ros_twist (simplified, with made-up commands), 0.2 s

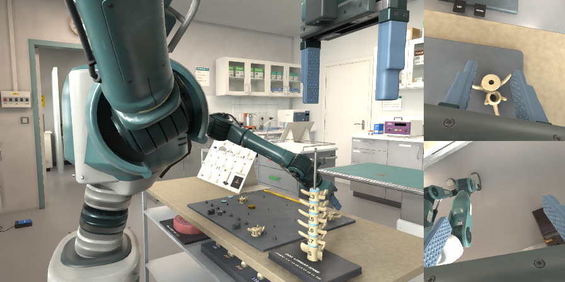R 257 -384 1255, 0 0 -100, 0 -100 0, 110. L 701 144 911, 70 9 -71, 14 -99 0, 42. Base. Camera -1 -672 1233, 31 95 -10, 95 -31 -1

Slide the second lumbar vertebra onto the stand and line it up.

right_twist: {linear: {x: 0.000, y: 0.000, z: 0.000}, angular: {x: 0.00, y: 0.00, z: 0.00}}
right_gripper: {position: 0.110}
left_twist: {linear: {x: 0.000, y: 0.001, z: -0.002}, angular: {x: 0.00, y: 0.00, z: 0.02}}
left_gripper: {position: 0.042}
cmd_vel: {linear: {x: 0.000, y: 0.000}, angular: {z: 0.00}}
